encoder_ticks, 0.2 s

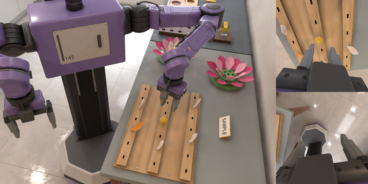R joints 152 48 41 119 -28 -92 77, 421 -213 234, 0 0 -100, 0 -100 0, 94. L joints 99 73 82 130 -53 -108 -144, 390 251 128, 0 0 -100, 82 57 0, 40. Torso joints 697. Base. Camera 958 -93 840, -66 25 -70, 35 94 1
3774,2593,2515,3399,1728,999,2926,94,3177,2880,2982,3528,1447,820,411,40,697,0,0,2048

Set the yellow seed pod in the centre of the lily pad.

3774,2593,2516,3400,1729,999,2926,94,3130,2854,2964,3529,1368,876,317,40,697,0,0,2048
